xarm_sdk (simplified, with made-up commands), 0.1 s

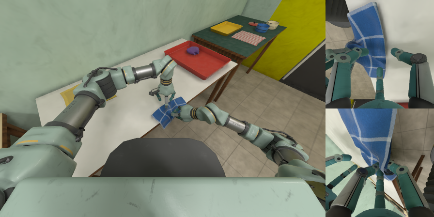R 461 -71 26, 45 58 -68, -89 26 -37, 0, tips 0 -4 149, 11 7 148, -6 5 148. L 525 -18 61, -4 0 -100, 45 89 -2, 59, tips 0 38 147, 32 -19 147, -33 -19 146. Base. Head 0 54. Camera 99 -1 587, 58 0 -82, 0 -100 0
right.set_servo_cartesian([461.0, -70.5, 26.1, -151.8, 39.4, -87.4])
right.set_gripper_position(1)
right.move_thumb(0.0, -3.9, 148.5)
right.move_index(10.5, 7.2, 148.3)
right.move_middle(-6.0, 4.8, 148.4)
left.set_servo_cartesian([524.9, -18.2, 61.2, -178.7, -2.0, 153.0])
left.set_gripper_position(356)
left.move_thumb(0.0, 37.9, 146.8)
left.move_index(32.4, -18.9, 146.6)
left.move_middle(-32.8, -18.7, 146.4)
base.move(0.0, 0.0, 0.0)
head.move(0.1, 54.4)

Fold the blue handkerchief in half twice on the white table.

right.set_servo_cartesian([461.1, -70.7, 26.0, -151.8, 39.4, -87.5])
right.set_gripper_position(0)
right.move_thumb(0.0, 9.3, 141.7)
right.move_index(-5.2, -3.2, 139.2)
right.move_middle(7.8, -4.6, 139.3)
left.set_servo_cartesian([496.5, -0.5, 63.9, -178.0, -4.5, 172.0])
left.set_gripper_position(359)
left.move_thumb(0.0, 38.4, 146.5)
left.move_index(32.6, -19.2, 146.6)
left.move_middle(-32.5, -18.7, 146.3)
